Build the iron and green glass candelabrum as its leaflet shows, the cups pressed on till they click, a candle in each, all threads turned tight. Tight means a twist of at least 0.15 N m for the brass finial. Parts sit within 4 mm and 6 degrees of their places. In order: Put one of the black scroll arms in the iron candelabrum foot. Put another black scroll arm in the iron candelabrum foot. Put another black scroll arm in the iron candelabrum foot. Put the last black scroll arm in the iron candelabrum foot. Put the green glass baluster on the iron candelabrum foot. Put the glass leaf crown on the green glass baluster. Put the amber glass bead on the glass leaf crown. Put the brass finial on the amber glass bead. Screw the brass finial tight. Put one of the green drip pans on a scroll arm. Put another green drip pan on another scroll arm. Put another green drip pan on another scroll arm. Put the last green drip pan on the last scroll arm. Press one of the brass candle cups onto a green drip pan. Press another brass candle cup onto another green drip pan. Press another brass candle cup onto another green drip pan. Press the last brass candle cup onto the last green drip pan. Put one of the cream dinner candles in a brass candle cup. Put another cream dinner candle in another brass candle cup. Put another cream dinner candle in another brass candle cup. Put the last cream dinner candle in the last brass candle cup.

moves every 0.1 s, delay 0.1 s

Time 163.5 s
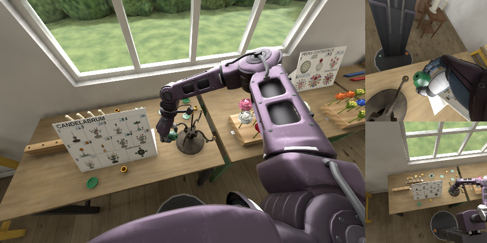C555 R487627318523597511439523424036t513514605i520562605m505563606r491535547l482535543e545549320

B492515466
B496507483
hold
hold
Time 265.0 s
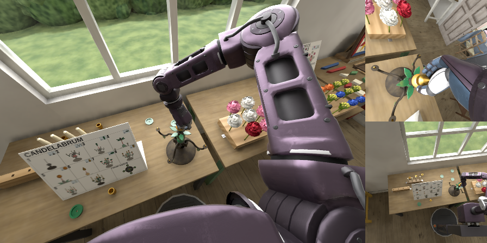C555 R496613326478596516577527442032t513517605i520562605m506561605r492534555l482533550e540531317

R499500499500506500500
R499500499500509500500t500501500i500496500m500495500
R499500498501513500500i500496500m500496500e499499500
R499500497501530500500i500496500m499500500
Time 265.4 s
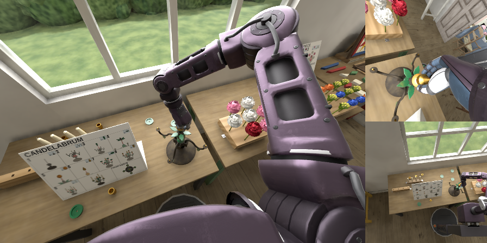C555 R496614326479596517573527437026t512519605i520558605m506557605r492534555l482533550e540531317

R497499497501549500500t501506499i500499500m500499500e507501500
R496499498500561500500t501515497i499498499m500495498r500500498l500500499e512500499
R496500499500564500500t502522494i499494498m500491497l500500498e519504499
R497500498500565500500t502522493i499491497m499489495r500500497e528510499
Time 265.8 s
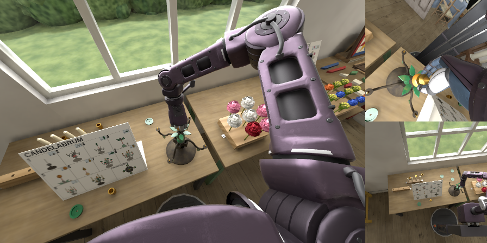C555 R496614326494596527521527406023t512521605i520556605m506557605r492534555l482533549e543531317

R497500498500565500500l501500498e531511498
R497499499500564500500r500500498l501500498e530507496
R497499500501564500500m500490496r500500498e526503495
R498499500501564500500r500500498l500500498e524500494
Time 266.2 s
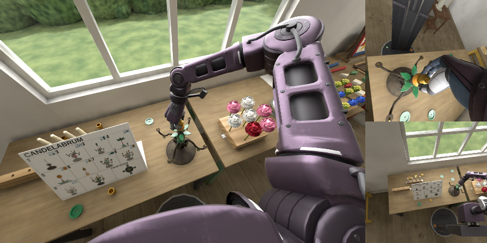C555 R496614326517596521442527423021t512522604i520555604m505556605r492534552l483533547e553534316

R498499500501564500500e523498493
R499499501501562500500r500500498l500500498e517493493
R499499501501561500500
R500499500501558499500e505490496
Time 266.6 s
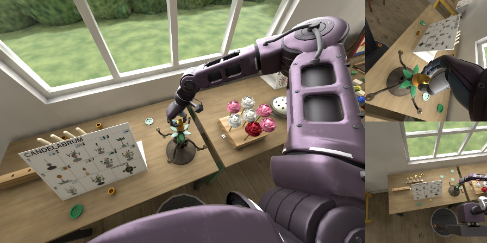C555 R496614326528596502404528491021t512522604i521555604m505557605r492534550l482533545e561534314

R500500500501556499500t503519494i498492498r500501498l500501499e510510499
R501500501501557499500
R502499501501561499500
R502499500501563499500
